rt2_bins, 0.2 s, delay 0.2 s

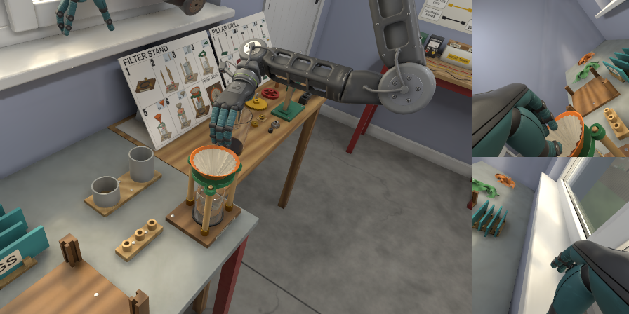R 459 -209 1136, 0 0 -100, 100 0 0, 96, tips 15 -12 123, 21 106 124, 4 106 125, -13 107 122. L 312 227 1022, 28 30 -91, -80 -45 -40, 17, tips 15 -31 125, 21 -63 126, 4 -62 125, -12 -63 122. Base. Camera 714 735 1489, -53 -58 -62, -80 58 14

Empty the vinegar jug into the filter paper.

0 128 128 128 128 128 128 0 128 128 128 128 128 128 128 128 128 128 128 128 128 128 128 128 128 128 211 128 128 128 128 128 128 128 128 128 128 128 128 128 128 128
